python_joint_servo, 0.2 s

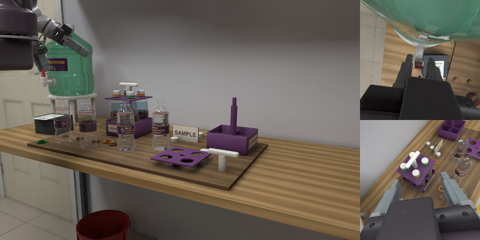R joints -30 23 24 106 112 -61 -29, 453 -182 348, 34 -74 -58, -91 -41 -1, 80. L joints -3 43 13 78 14 25 -26, 629 132 283, 36 -12 -93, -29 -96 1, 30. Torso joints 834. Base. Camera -576 -764 315, 96 20 -20, 20 -98 0
right.servo_j([-0.530, 0.405, 0.421, 1.855, 1.948, -1.072, -0.505])
right.gripper.move(0.080)
left.servo_j([-0.050, 0.749, 0.228, 1.362, 0.249, 0.430, -0.452])
left.gripper.move(0.030)
torso.move(0.834)
base.move(0.000, 0.000, 0.000)

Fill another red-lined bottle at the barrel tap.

right.servo_j([-0.635, 0.597, 0.410, 1.695, 2.134, -1.154, -0.434])
left.servo_j([-0.051, 0.749, 0.227, 1.362, 0.248, 0.430, -0.450])
